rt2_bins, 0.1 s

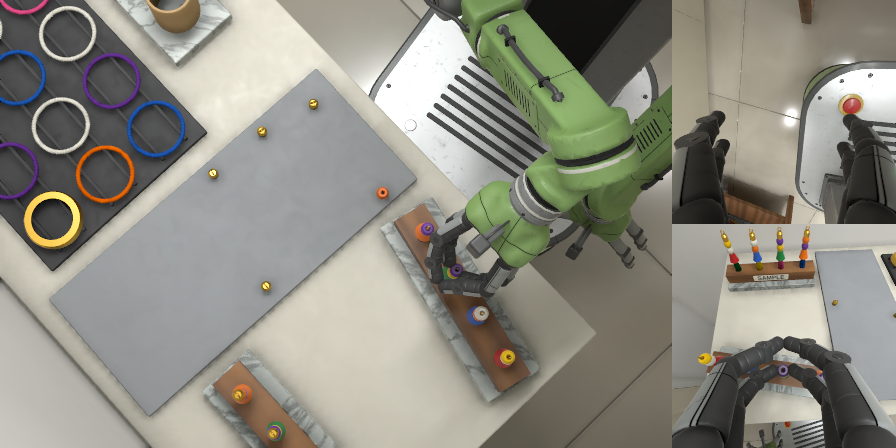R 417 71 927, 62 -15 -77, -23 -97 0, 0, tips 18 -7 146, 18 7 146, -18 11 147, -18 -14 147. L 139 240 393, -2 20 -98, 0 -98 -20, 126, tips 18 74 147, 18 -74 147, -18 -74 147, -18 74 147. Base. Camera 589 38 2146, -11 -9 -99, -59 81 0

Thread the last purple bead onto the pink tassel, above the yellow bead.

0 128 128 124 128 128 128 255 128 128 128 128 128 128 128 128 128 128 128 128 128 128 128 128 128 128 0 128 128 128 128 128 128 128 128 128 128 128 128 128 128 128
